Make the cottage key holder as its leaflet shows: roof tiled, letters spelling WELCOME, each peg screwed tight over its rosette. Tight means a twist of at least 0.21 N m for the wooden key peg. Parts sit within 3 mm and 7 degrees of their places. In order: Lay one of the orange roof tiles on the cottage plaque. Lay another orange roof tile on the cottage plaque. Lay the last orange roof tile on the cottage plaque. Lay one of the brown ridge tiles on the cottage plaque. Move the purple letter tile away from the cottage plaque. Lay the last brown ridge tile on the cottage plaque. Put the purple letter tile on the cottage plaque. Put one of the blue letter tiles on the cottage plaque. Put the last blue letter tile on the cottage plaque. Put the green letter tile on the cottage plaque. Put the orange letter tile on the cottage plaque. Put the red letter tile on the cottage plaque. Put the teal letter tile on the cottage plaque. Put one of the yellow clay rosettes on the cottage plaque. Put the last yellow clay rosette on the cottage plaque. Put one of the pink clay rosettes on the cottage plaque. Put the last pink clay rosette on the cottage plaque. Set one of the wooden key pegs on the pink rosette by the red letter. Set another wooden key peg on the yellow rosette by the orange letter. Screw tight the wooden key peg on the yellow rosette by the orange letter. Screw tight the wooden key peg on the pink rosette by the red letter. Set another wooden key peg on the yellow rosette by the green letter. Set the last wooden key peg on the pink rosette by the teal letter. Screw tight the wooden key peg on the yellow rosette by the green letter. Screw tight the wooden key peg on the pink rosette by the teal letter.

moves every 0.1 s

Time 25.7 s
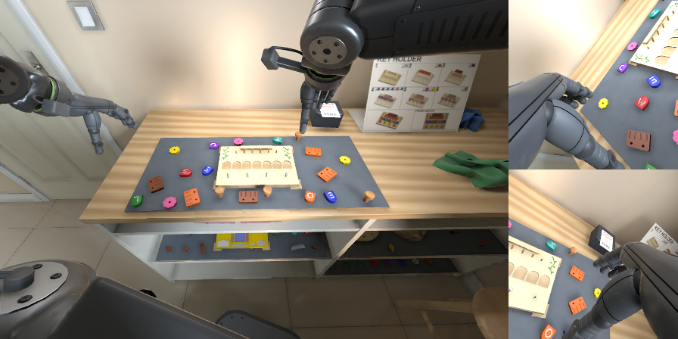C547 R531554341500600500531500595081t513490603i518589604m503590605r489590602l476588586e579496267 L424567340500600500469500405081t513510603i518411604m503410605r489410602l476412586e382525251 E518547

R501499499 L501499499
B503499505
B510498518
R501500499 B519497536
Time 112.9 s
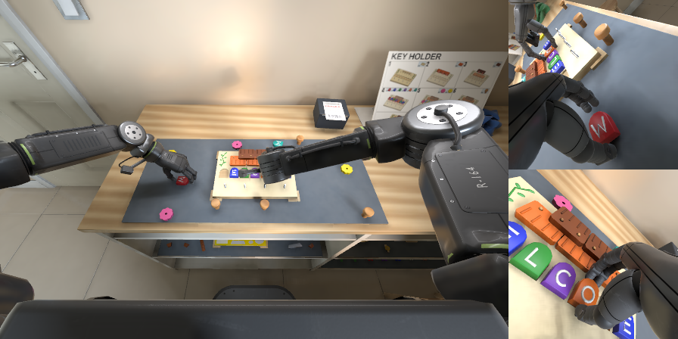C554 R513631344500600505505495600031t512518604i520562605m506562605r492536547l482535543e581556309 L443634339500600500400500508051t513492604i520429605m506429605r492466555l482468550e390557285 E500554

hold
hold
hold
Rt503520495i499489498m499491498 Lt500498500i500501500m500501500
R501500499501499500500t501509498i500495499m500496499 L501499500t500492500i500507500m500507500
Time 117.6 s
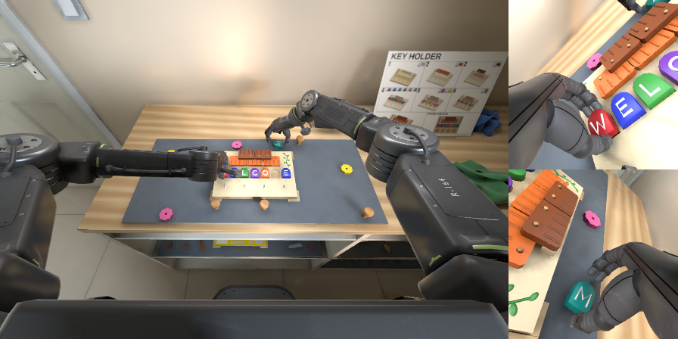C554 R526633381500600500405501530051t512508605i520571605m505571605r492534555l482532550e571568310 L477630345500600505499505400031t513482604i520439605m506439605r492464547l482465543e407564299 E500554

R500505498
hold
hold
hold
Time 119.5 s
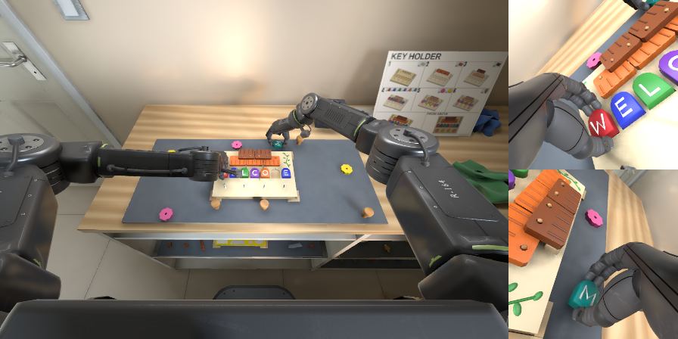C554 R526634381500600500405500530034t513515605i520561606m505562606r492534555l482532550e572569309 L477631345500600505500505400036t513484604i521436605m506436606r492464547l482465543e407564299 E500554

R500492498t501516496i499491498m500491497r500500497l501500498 L500500499501501500500t500507500i500495500m500496500r500500502l500501502
R500485498t502523494i499489497m500489496l501500498 L500499499t499507500i499497500r500501503
R500474498l501500498e508484502 L500493498t499507500r500502506l501502505
R500468497500501500500t502523494i499488497m499489497r500500498l500500498e511479502 L498487499500501500500t499506500r500501505l500500503
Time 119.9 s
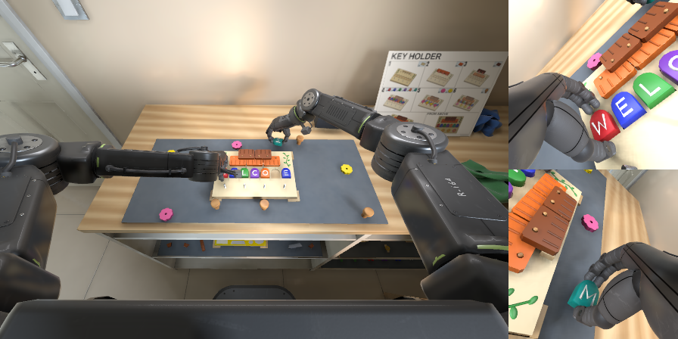C554 R526629381500600501405500530031t513516604i520560605m506560605r492534553l483533548e574567309 L477630345500600505499505400046t513491604i520432605m506432606r492466551l482467547e407564299 E500554

R500468493500506500500r500500498l500500498 L488485505500507500500t500501500m499500500r500500503l500500503
R499474487500512500500r500500498l500500498 L474488511498515500500t500498500r500500502
R498483479500520500500 L454494520496527501500r500500502e466476475
R497490472500526500500i498489497r500500498l500501498 L440496526494536501500t500498500l501501502e465470472
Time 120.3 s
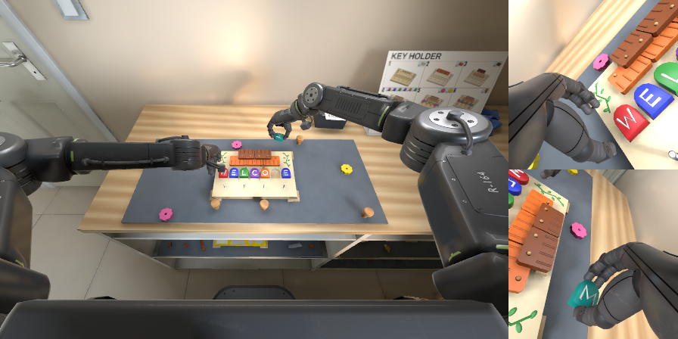C554 R525621377501600501410500544031t513516604i521559605m505560605r492534550l482533546e583558308 L468627349499600502480502402045t513490604i520432605m505432606r492466554l482466549e400559295 E500554

R496495469499528501500 L437496528496538501500e471468475
R497498470499527501500 L442495526498534499500
R497499472499525502500r500501498l500501499 L451495523501528499500
R498500473499524501500e504475497 L459497520501523499500
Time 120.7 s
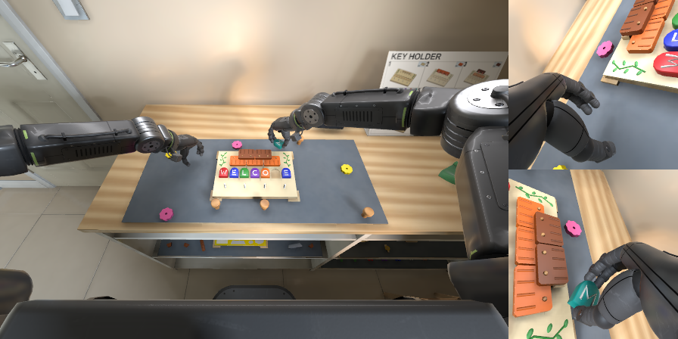C554 R524621368500600501427500568031t513516604i520559605m505560605r492534548l482534544e590546306 L450626357500600499445499416045t513490604i520432605m505432606r492466555l482467550e393550288 E500554

R497500470499527501500e509492495 L464498518501521500500
R497501466499531501500e516508492 L465499517501521500500
R496501458502541501500r499501499l500501499e515518493 L461499518501524500500
R495500453505548502500 L456501519500527500500
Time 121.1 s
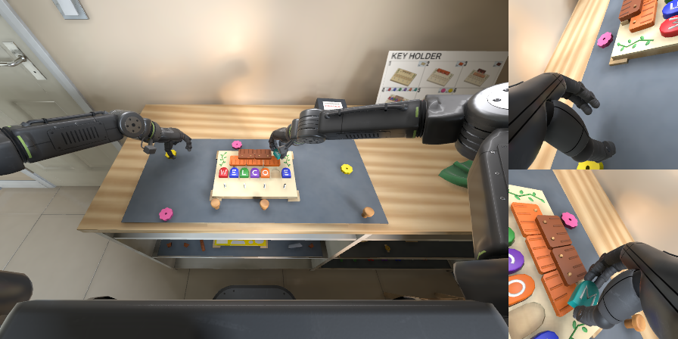C554 R523621356501600500456501590031t513516604i520559605m505560605r492535547l482535543e594545303 L437626364499600499427499432045t513489604i520432605m505432606r492466555l482467550e391551287 E500554

R494503454506549502500 L457505518500527499500
R495506461506542502500 L463510516501524499500
R497514474503528501500e483514509 L476509510501516499500
R499518486e486510507 L488506505
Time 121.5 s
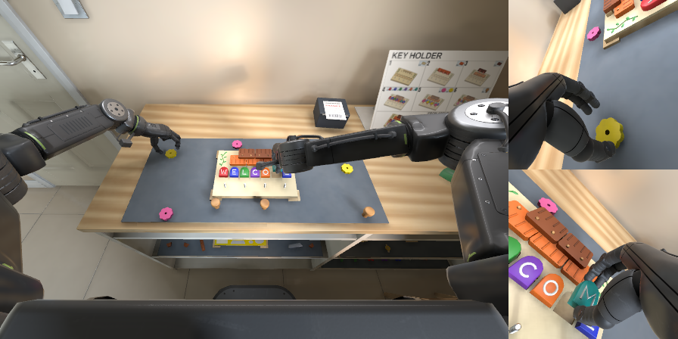C554 R522623345499600506499494600031t513516604i520559605m505560605r491535547l482536543e593552304 L426628369500600500412500452045t513489604i520432605m505432606r492466555l482467550e395560290 E500554

R500515494e489505505
hold
R501503499
R501501499
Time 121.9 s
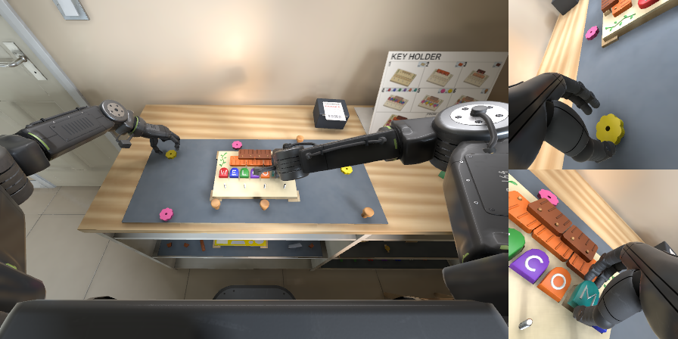C554 R521627344500600505501495600031t513516604i520559605m505560605r491535547l482536543e590554305 L425629369500600500412500453045t513489604i520432605m505432606r492466555l482467550e396561291 E500554

hold
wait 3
R502500500
hold
hold
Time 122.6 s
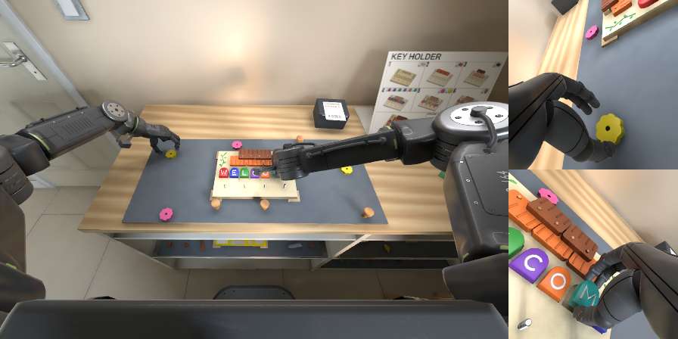C554 R522628345500600505501495600031t513516604i520559605m505560605r491535547l482536543e590554305 L425629369500600500412500453045t513489604i520432605m505432606r492466555l482467550e396561291 E500554

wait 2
R500499499 L501500498500501500500t500504500i500496500m500496500
R499500500500498500500 L501502498
R499501500 L501504498500502499500
R500503500 L501505499
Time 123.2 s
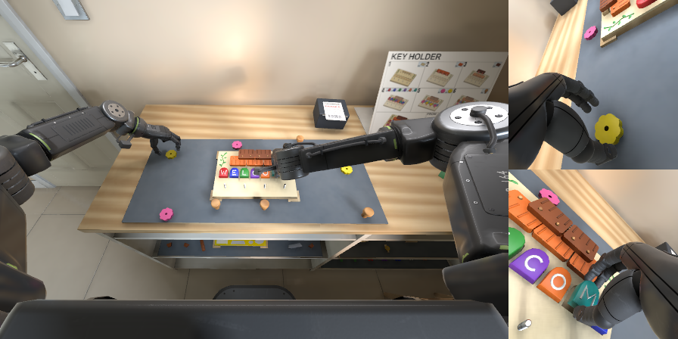C554 R521628345500600505500495600031t513516604i520559605m505560605r491535547l482536543e590554305 L425630369500600500411500454052t513493604i520429605m505429606r492466555l482467550e397562291 E500554

R500504499 L501506499501502500500
R500505499 L501506499
R500505499 L501505498
R501505499 L501505498500500500500
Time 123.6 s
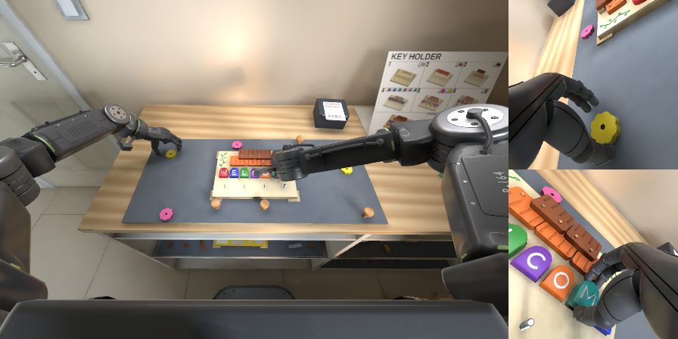C554 R521629345500600505499495600031t513516604i520559605m505560605r491535547l482536543e590555305 L425632369500600500410500456052t513493604i520428605m505428606r492466555l482467550e397563291 E500554

R501504499 L501505499
L501506499
L501505499
hold
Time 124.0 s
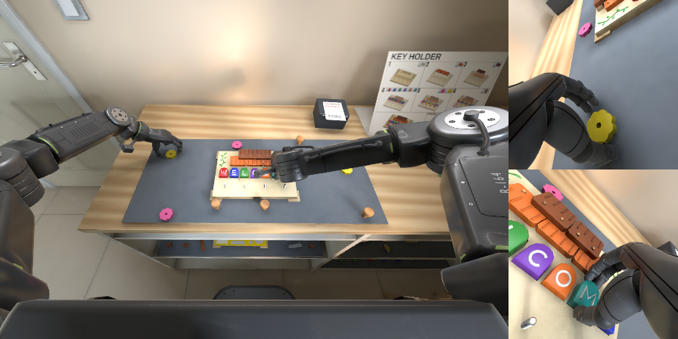C554 R521631345500600505499495600031t513516604i520559605m505560605r491535547l482536543e590556305 L425634369500600500410500455052t513493604i520428605m505428606r492466555l482467550e398564292 E500554

hold
hold
R501500499500499500500t500517496i498491498m501492497 Lt500496500i500503500m500503500
R501500499501498500500t500506499i499497499m500497499 L501499500t500491500i500508500m500509500
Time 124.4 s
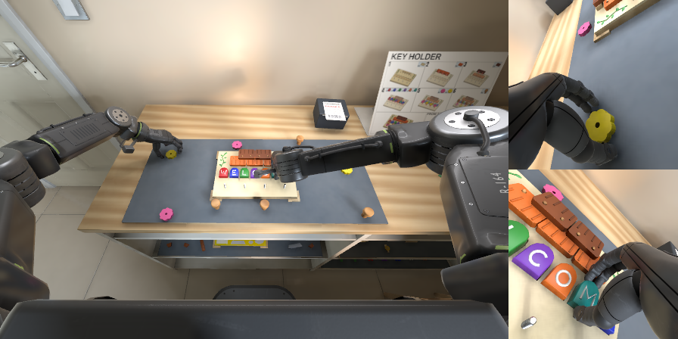C554 R521631345500600505499495600031t513516604i520559605m505560605r491535547l482536543e590556305 L425635369500600500410500455049t513491604i520430605m505430606r492466555l482467550e398565292 E500554

R501500499501499500500t500499500i500501500m500501500 L500499500500499501500t500487500i500512500m500512500
Rt500499500i501501500m499501500 Lt500498500i500503500m500503500
R501500499500501500500t500498500i500502500m500502500 Lt500494499i500503500m500503499l500500499
Rt500498500i500502500m500502500 L501499499500500500500t501485497i499505499m500506498r500500498l500500498
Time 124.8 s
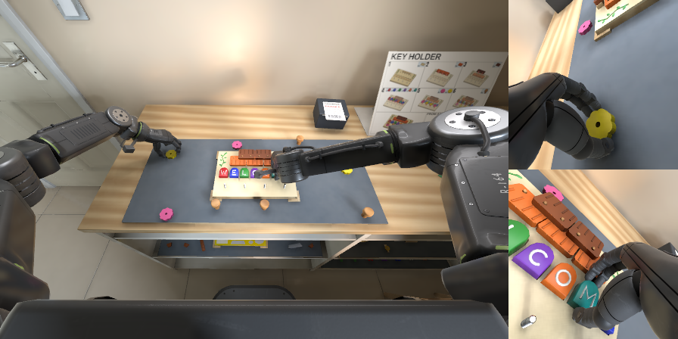C554 R521631345500600506498494600034t513514604i520561605m504561605r491535547l482536543e590556305 L425635369500600500411500455036t513485604i520436605m505436606r492466555l482467550e398564292 E500554

Rt500495500i500506500m500506500r500500501l500499501 L501496499t502477495i499510498m500510497
R500499499t500495500m500508500r500498503l500500502 L503492498t502480495i499510498m500510497r500500498l501500498
R500496499t500495500m501509500r500499505l500499503 L512486493500499500500t501479494i499512497m500513496r500500498l501500498
R501491500i500505500m501508501r500499503l501498505 L525482486500497500500r500500498
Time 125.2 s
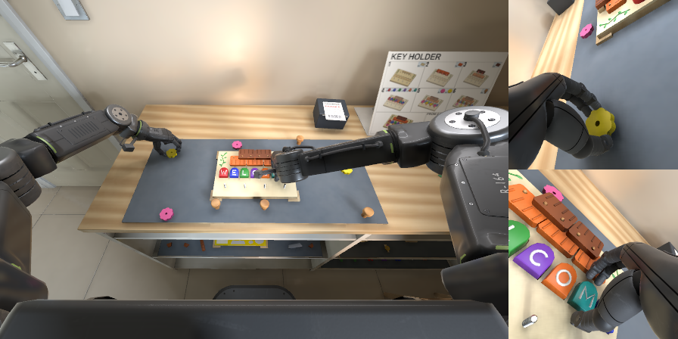C554 R521630345500600505499495600044t513509604i520566605m505566604r491534551l481535545e590556306 L427632368500600500411500454032t513482604i520438605m505437605r492466552l483467547e397563291 E500554

R501486500t500501500m501507501r500500502 L544479477500495500500r500500498l500500498e484477487
R503481500r500500502l500500502 L558478469500493500500r500500498l500500498e486472490
R514483500500494500500i500500501m500499500l500500501e516485492 L569481462500491500500e492470496
R529487501499488500500i500499500m500497500r500500502l500500501e531483483 L572485459500491499500t502478494r499500498l500500498e499472502
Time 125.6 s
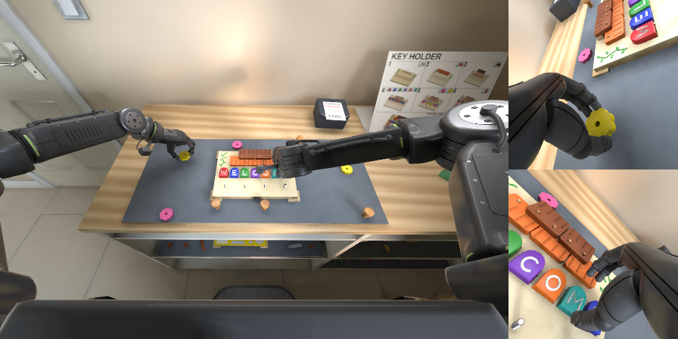C554 R523625345500600506496494600046t513511604i520569606m506571605r491534553l482533549e592553305 L445626359499600500415499447032t513483604i520438605m505438605r492466550l483467545e393555288 E500554

R550493504497478500500m500496500r500500502e548480469 L575488459500491499500e502482503
R567497506495470499500e556477458 L575490459500491499500
R578500507495465499500r500500502l501500501e557482450 L575493459500491499500r500499499l500499499e521483522
R580500507497464500500e551490449 L574496460500491499500e526490525
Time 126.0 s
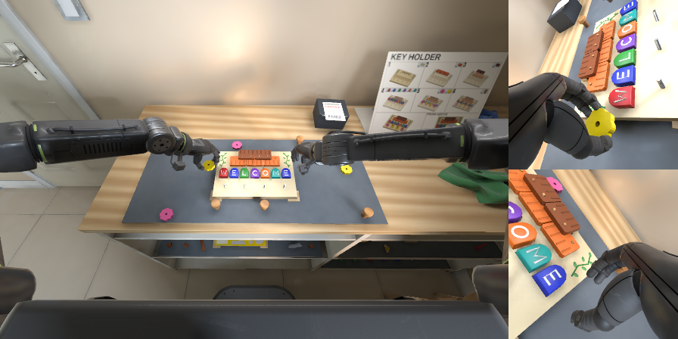C554 R544625347501600500464500593044t513511604i520568605m506568605r491534555l482533550e608546293 L468624346499600500421499439032t513483604i520438605m505438605r492466548l482466544e395549291 E500554

R569500506499469501500e539499456 L573498460500491499500e529502528
R555499506501475501500e526505468 L571499461500491499500
R540500505501481500500e516508479 L561502467500492498500r500499499l500499499
R531501504501485500500e509506487 L547504474500494498500
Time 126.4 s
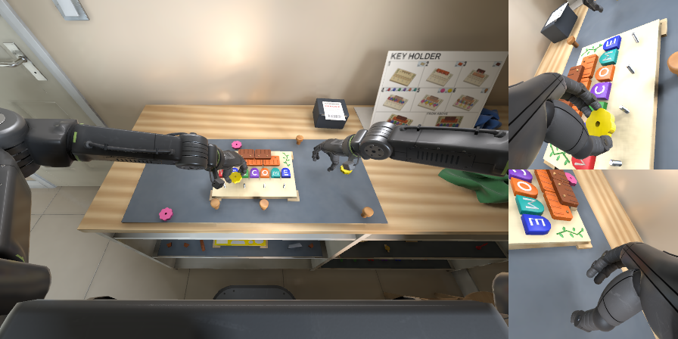C554 R560624349500600500441500581044t513511604i520568605m506568605r492534556l482533550e618547280 L488623335499600500426499433032t513483604i520438605m505438605r492465548l482466543e404551300 E500554

R529502503501486500500 L529504484500496499500
R530502502500486499500 L514502491
R538503503500483499500
R544504503500479499500
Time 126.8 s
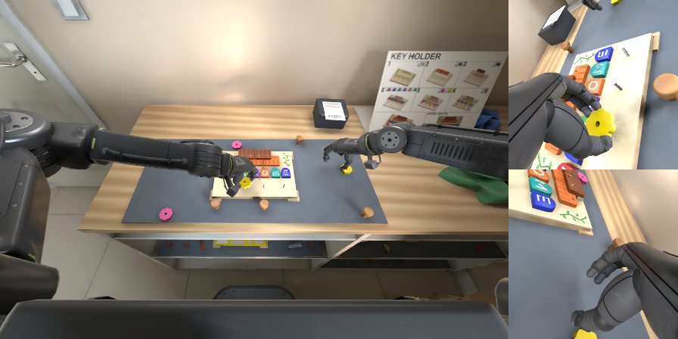C554 R571626350500600500429500570044t513511604i520568605m506568605r492534556l482533550e621549276 L496625331500600500428500430032t513483604i520438605m505438605r492465547l482465543e409554303 E500554

R545508503501478501500
R540511503501480501500
R526510501501486501500
R513505501
